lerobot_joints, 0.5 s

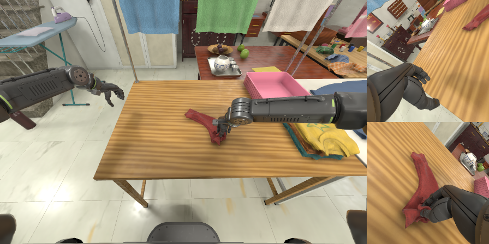R joints 102 46 -121 114 63 -58 76, 494 -168 821, -21 -1 -98, 98 4 -21, 0, tips 15 33 104, 20 47 106, 4 44 105, -10 39 102, -23 40 92. L joints 99 54 -110 74 109 -43 -17, 636 320 892, 0 0 -100, -87 50 0, 46, tips 12 -10 105, 18 -69 105, 3 -69 105, -11 -69 102, -23 -71 92. Torso joints 637. Base. Head 0 48. Camera 133 0 1306, 67 0 -75, 0 -100 0
{"right_j1.pos": 102.3, "right_j2.pos": 46.4, "right_j3.pos": -120.9, "right_j4.pos": 114.0, "right_j5.pos": 62.7, "right_j6.pos": -57.5, "right_j7.pos": 75.7, "right_grip.pos": 0, "right_thumb_x.pos": 15.0, "right_thumb_y.pos": 33.2, "right_thumb_z.pos": 104.3, "right_index_x.pos": 19.9, "right_index_y.pos": 47.2, "right_index_z.pos": 106.1, "right_middle_x.pos": 3.9, "right_middle_y.pos": 43.8, "right_middle_z.pos": 104.9, "right_ring_x.pos": -10.3, "right_ring_y.pos": 38.5, "right_ring_z.pos": 102.4, "right_little_x.pos": -22.9, "right_little_y.pos": 39.7, "right_little_z.pos": 91.9, "left_j1.pos": 99.1, "left_j2.pos": 53.7, "left_j3.pos": -110.1, "left_j4.pos": 73.7, "left_j5.pos": 109.0, "left_j6.pos": -43.0, "left_j7.pos": -16.9, "left_grip.pos": 57, "left_thumb_x.pos": 12.4, "left_thumb_y.pos": -10.1, "left_thumb_z.pos": 104.7, "left_index_x.pos": 17.5, "left_index_y.pos": -68.8, "left_index_z.pos": 105.2, "left_middle_x.pos": 3.1, "left_middle_y.pos": -69.0, "left_middle_z.pos": 105.2, "left_ring_x.pos": -10.9, "left_ring_y.pos": -68.9, "left_ring_z.pos": 101.7, "left_little_x.pos": -23.0, "left_little_y.pos": -70.6, "left_little_z.pos": 91.5, "t1.pos": 637.4, "forward.pos": 0.0, "left.pos": 0.0, "turn_left.pos": 0.0, "pan.pos": 0.0, "tilt.pos": 48.1}

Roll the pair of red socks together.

{"right_j1.pos": 100.5, "right_j2.pos": 39.2, "right_j3.pos": -118.3, "right_j4.pos": 97.5, "right_j5.pos": 85.7, "right_j6.pos": -61.1, "right_j7.pos": 57.2, "right_grip.pos": 0, "right_thumb_x.pos": 17.3, "right_thumb_y.pos": 64.4, "right_thumb_z.pos": 86.5, "right_index_x.pos": 15.8, "right_index_y.pos": 27.6, "right_index_z.pos": 97.0, "right_middle_x.pos": 4.1, "right_middle_y.pos": 34.9, "right_middle_z.pos": 100.6, "right_ring_x.pos": -10.2, "right_ring_y.pos": 39.2, "right_ring_z.pos": 102.2, "right_little_x.pos": -22.7, "right_little_y.pos": 40.4, "right_little_z.pos": 91.8, "left_j1.pos": 99.2, "left_j2.pos": 53.7, "left_j3.pos": -110.1, "left_j4.pos": 73.7, "left_j5.pos": 109.1, "left_j6.pos": -43.0, "left_j7.pos": -16.9, "left_grip.pos": 57, "left_thumb_x.pos": 12.4, "left_thumb_y.pos": -9.5, "left_thumb_z.pos": 104.9, "left_index_x.pos": 17.7, "left_index_y.pos": -68.9, "left_index_z.pos": 105.3, "left_middle_x.pos": 3.1, "left_middle_y.pos": -69.1, "left_middle_z.pos": 105.2, "left_ring_x.pos": -11.0, "left_ring_y.pos": -68.9, "left_ring_z.pos": 101.6, "left_little_x.pos": -22.9, "left_little_y.pos": -70.7, "left_little_z.pos": 91.5, "t1.pos": 637.3, "forward.pos": -0.1, "left.pos": -0.1, "turn_left.pos": 0.0, "pan.pos": 0.0, "tilt.pos": 48.0}
